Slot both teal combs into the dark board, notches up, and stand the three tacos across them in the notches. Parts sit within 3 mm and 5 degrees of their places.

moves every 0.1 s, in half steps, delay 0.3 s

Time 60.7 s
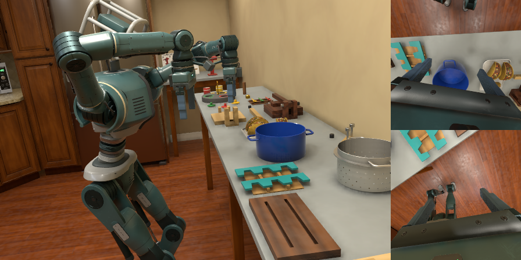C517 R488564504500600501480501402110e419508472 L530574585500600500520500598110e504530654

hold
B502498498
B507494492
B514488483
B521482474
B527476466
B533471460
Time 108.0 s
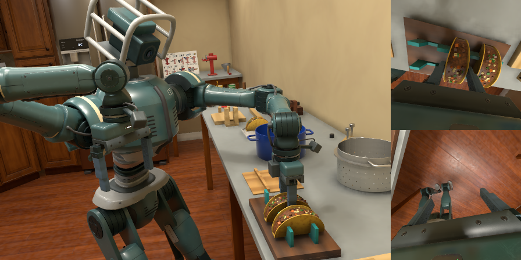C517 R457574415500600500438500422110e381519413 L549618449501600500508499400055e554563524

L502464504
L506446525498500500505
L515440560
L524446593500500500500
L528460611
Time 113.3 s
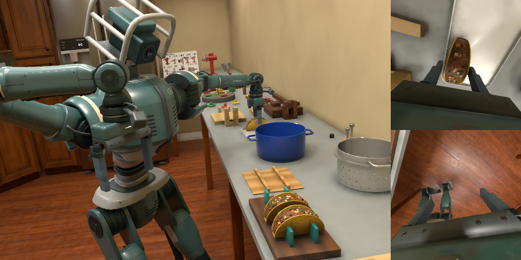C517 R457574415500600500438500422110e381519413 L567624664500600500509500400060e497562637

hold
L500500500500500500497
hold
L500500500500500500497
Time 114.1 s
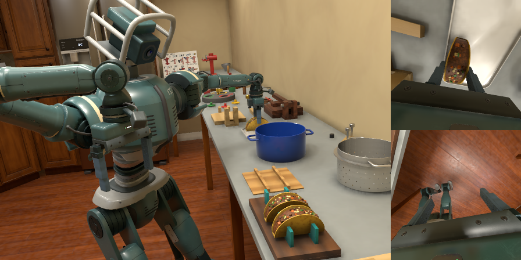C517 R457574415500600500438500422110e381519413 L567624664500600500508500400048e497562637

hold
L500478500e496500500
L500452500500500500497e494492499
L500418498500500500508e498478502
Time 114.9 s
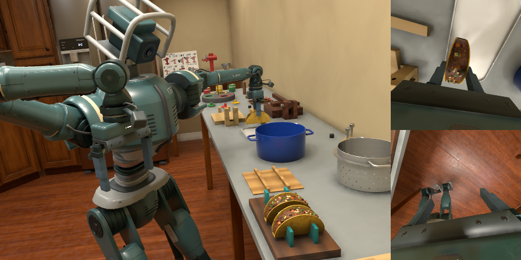C517 R457574415500600500438500422110e381519413 L567609664500600500508500400045e497559638

L510446392e490456497
L511466382e498462496
L507484378e506482497
L507494376e516498497
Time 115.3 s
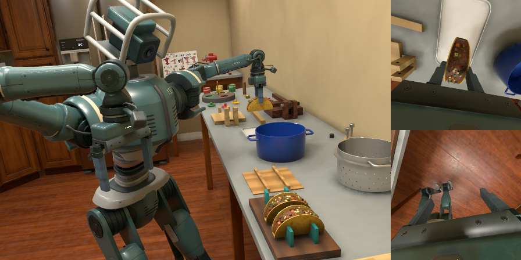C517 R457574415500600500438500422110e381519413 L569592646500600500508500400045e495550637

L507498374e526500496
L507500376e535504495
L505500374e545504492
L503500374e555510489
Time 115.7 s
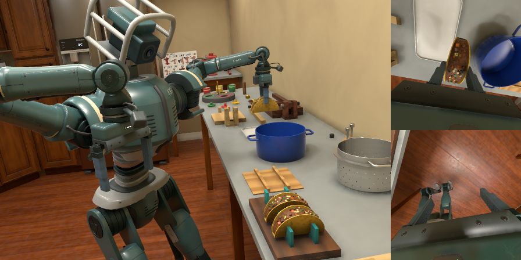C517 R457574415500600500438500422110e381519413 L570590620500600500508500400045e498548637

L501500376
L499500375
L495500375
L493500377
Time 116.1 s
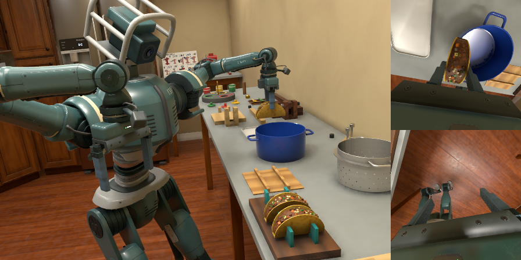C517 R457574415500600500438500422110e381519413 L571590594500600500508500400045e509550634

L491500377
L489500377500500500500
L487500376
L485500378
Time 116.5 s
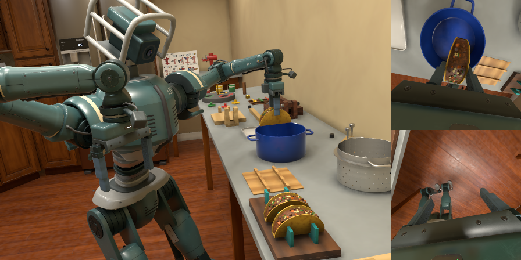C517 R457574415500600500438500422110e381519413 L569590568501600500508500400045e526553627

L485500378e591530408
L483498378e584522397
L479498376e572512394
Re500496500 L475500377e560496393
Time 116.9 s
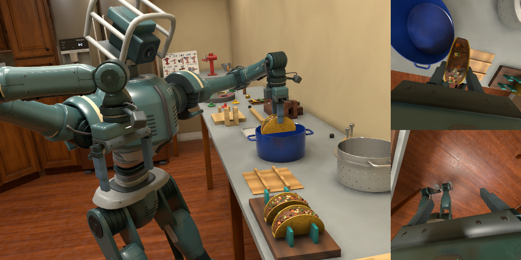C517 R457574415500600500438500422110e381519413 L566590543500600500508500400045e546560610

Re500496502 L473500377e548472396
Re500502504 L473500379e537460397
L473498379e530466394
L473502381e520468393
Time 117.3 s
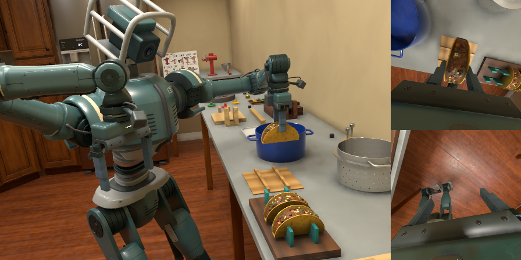C517 R457574415500600500438500422110e381518413 L561590517500600500508500400045e559559587

L473510381e510472386
L472522383
L472534385
L471550395
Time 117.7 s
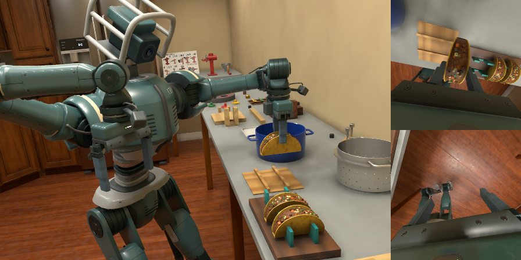C517 R457574415500600500438500422110e381519414 L555591492501600500508500400045e563552564

L476558407
L485558440
L493548471
L499530494
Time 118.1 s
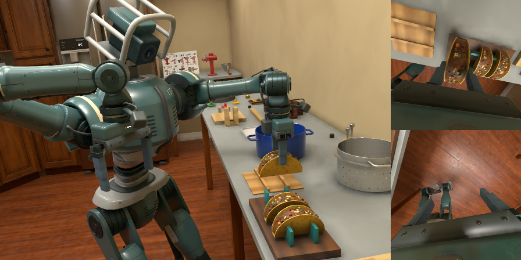C517 R457574415500600500438500422110e381519414 L549600469501600501508500400045e561555542

hold
hold
hold
L500514500502500502500
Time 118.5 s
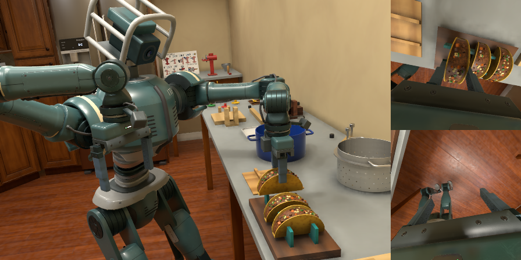C517 R457574415500600500438500422110e381519414 L548607466501600500508500400045e561558540

L500530500502500504500
L500542498
L500542498
L500534500
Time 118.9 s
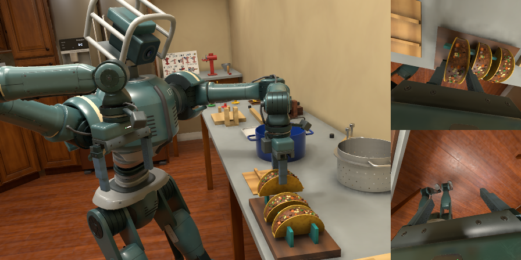C517 R457574415500600500438500422110e381519414 L548610466499600501508501400045e561560539

L500522500
hold
hold
hold
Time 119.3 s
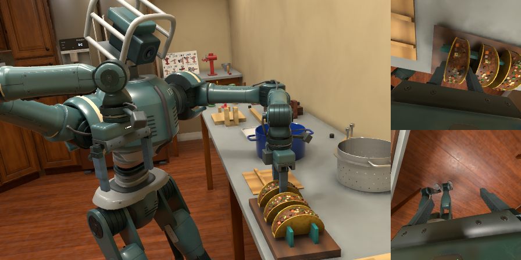C517 R457574415500600500438500422110e381519414 L548617466499600500508501400045e560563539

L500500500500500500510
hold
hold
hold
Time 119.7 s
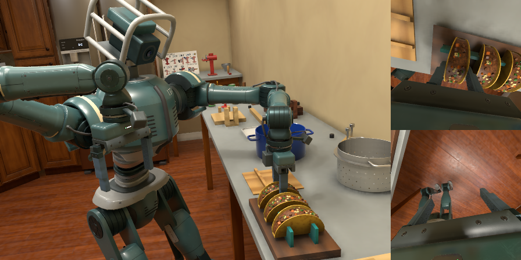C517 R457574415500600500438500422110e381519414 L548618466499600500508501400050e560563539

L500498500
L500484500
L500468500
L498444502
L498426502
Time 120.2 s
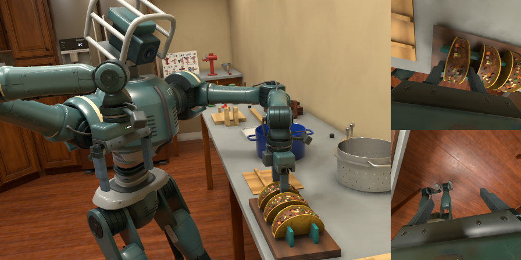C517 R457574415500600500438500422110e381519414 L548616466499600501508501400055e560563539

L500414500
L500420500
L500438500
L500460500
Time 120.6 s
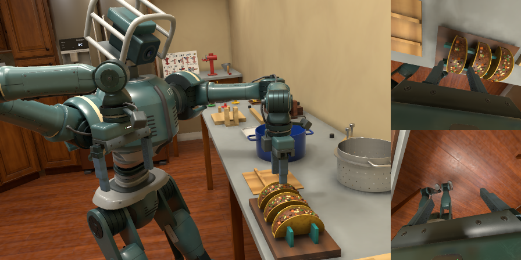C517 R457574415500600500438500422110e381519414 L548602466499600500508500400055e560556539

L500480500
hold
hold
hold
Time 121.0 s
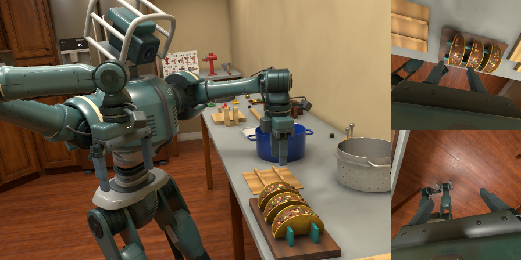C517 R457574415500600500438500422110e381519414 L548593466499600500508500400055e560552538

hold
hold
hold
hold
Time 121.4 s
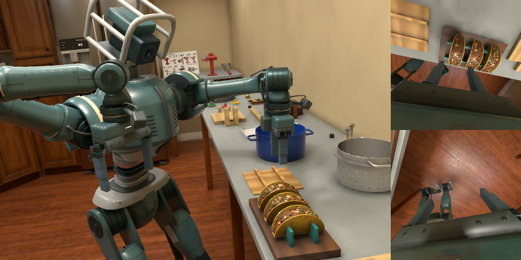C517 R457574415500600500438500422110e381519414 L548593466499600500508501400055e560552538

hold
hold
hold
hold
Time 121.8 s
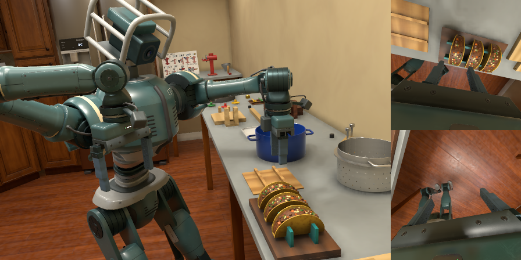C517 R457574415500600500438500422110e381519414 L548593466499600501508501400055e560552538

done
